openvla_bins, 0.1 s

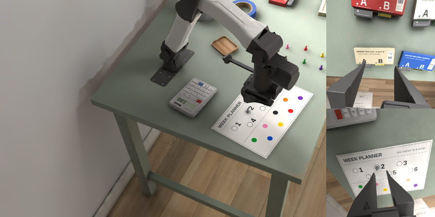R 269 -38 1295, 14 58 80, 58 -70 41, 30. L 640 -497 1533, 10 59 80, 58 -69 43, 75. Camera 1087, -13 -61 -78

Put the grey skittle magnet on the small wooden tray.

129 133 131 125 129 128 102 128 128 128 128 128 128 255
